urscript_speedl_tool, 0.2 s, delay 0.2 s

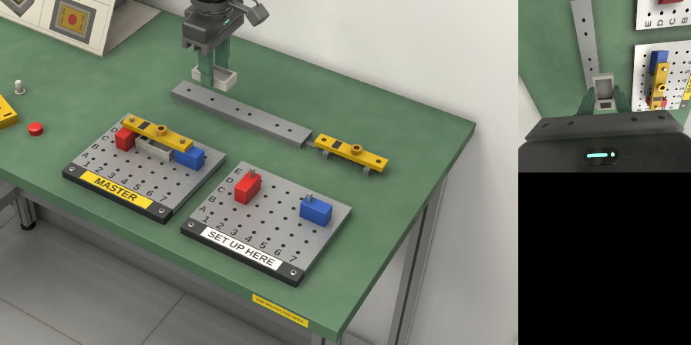R -57 832 1139, 0 100 0, -52 0 -86, 33. Base. Camera 1836, 1 68 73, 100 -2 0

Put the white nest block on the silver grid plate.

speedl(in_tool([0.197, 0.124, 0.001, 0.00, 0.00, 0.00]), a=5)
rq_move(202)
set_base([0.000, 0.000, 0.00])
